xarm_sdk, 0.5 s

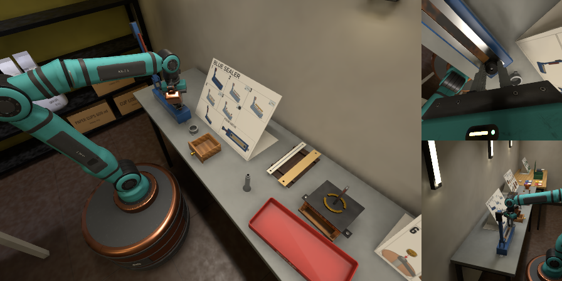R 443 -121 96, 0 0 -100, 66 -75 0, 25. Base. Camera -87 -796 710, 50 46 -74, 60 -80 -9
arm.set_servo_cartesian([443.3, -121.3, 96.3, -179.8, 0.0, 41.0])
arm.set_gripper_position(190)
base.move(0.0, 0.0, 0.0)

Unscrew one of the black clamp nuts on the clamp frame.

arm.set_servo_cartesian([443.4, -121.5, 96.4, -180.0, 0.0, 113.8])
arm.set_gripper_position(4)
base.move(0.1, 0.2, 0.0)
